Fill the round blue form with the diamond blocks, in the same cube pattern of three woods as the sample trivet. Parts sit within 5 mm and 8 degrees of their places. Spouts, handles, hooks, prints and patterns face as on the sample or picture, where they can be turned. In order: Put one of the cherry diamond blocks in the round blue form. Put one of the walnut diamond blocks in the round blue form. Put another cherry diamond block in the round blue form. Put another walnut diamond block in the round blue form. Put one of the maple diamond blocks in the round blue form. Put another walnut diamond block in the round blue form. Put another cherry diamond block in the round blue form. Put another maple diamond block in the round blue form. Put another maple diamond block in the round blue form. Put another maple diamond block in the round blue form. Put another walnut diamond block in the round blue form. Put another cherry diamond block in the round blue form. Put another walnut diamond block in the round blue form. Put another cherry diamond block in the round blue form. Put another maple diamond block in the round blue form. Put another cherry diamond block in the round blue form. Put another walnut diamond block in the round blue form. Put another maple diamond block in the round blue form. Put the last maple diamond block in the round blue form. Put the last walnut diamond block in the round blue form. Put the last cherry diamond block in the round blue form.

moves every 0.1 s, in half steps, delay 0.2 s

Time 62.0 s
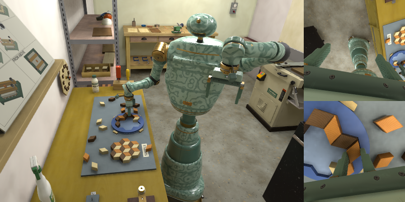C531 R467727567499600501486499599029e511680622 L579615438500600501408500539110e641572472

hold
hold
R500500500502500501510
R500500500502500501506
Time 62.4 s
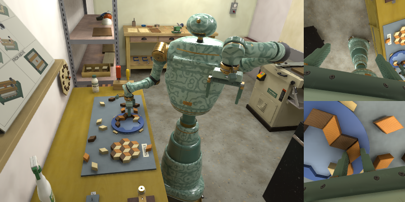C531 R467727567499600501485499599029e512680623 L579615438500600501408500539110e642572472

hold
hold
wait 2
R501484503
R498468504500500500508
